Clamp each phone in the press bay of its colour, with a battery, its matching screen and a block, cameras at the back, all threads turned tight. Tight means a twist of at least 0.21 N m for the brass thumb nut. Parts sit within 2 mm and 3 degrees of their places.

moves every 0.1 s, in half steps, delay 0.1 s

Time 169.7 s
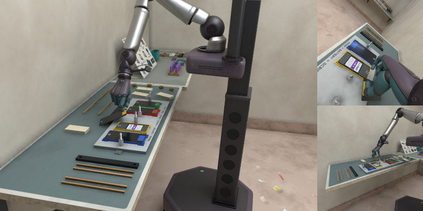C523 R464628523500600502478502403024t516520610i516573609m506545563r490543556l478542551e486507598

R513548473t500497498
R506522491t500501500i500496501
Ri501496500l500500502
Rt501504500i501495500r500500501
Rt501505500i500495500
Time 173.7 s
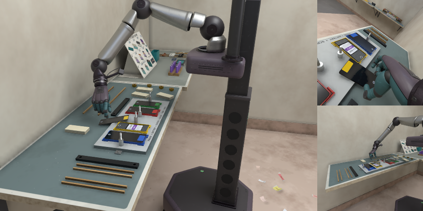C523 R443637536519598497500497400037t515511613i515583614m506544575r490540566l479539559e480525601

R502538500
R502526502
R502516502
hold
hold
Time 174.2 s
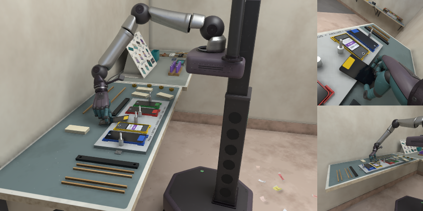C523 R443643536519598497500497400037t515511613i515583614m506544575r490540566l479539559e479530600

hold
Rt500500499
Ri500498500
hold
Rt500502500i500497500
Rt500505500i501494500m500500498r500500499l500500499
Rt500506499i501493499m500500497r500500497l501500498
Rm500500497l501500497
Rm500500497r500500497
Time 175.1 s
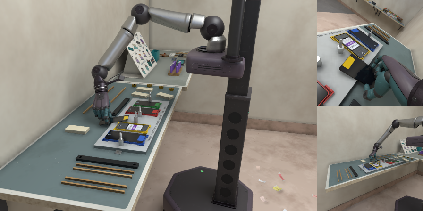C523 R443644536519598497500497400036t515512612i515582613m506544572r490540564l479539558e479530600

R502502502t500504500m500500497r500500497l500500498
hold
Rm500500497r500501498l500501498
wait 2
R502500502
R502498502
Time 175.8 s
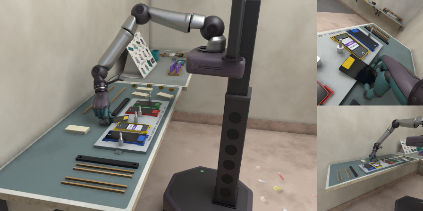C523 R443643536519598497500497400035t515512612i515581613m506544567r490541560l479540554e479530600

R502494502
R503488504t500505499r500501499
R503468504t501506499i501494499m500500499l500501499
R506442501500502502500t501507499m500501498r499501498l500501498
R516406491501508506500
R534382477502514512500t500507499i501493499m500501498r500501498l500501498
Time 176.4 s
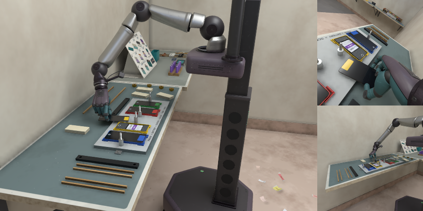C523 R443636536518598497499497400035t515513612i515581613m506545565r490542558l478541553e480523601

R564390452506520517500
R594418430506524519500
R612474416506526521500
R612522416506526521500
R589566435506520517500m500500499r499501499
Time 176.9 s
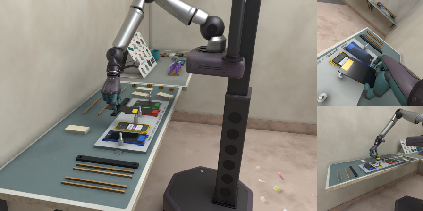C523 R459624523505600499484500401035t515513612i515581613m506545564r490543557l478542551e487504599

R559586457
R533580479501508506500
R515560493
R508534498
hold
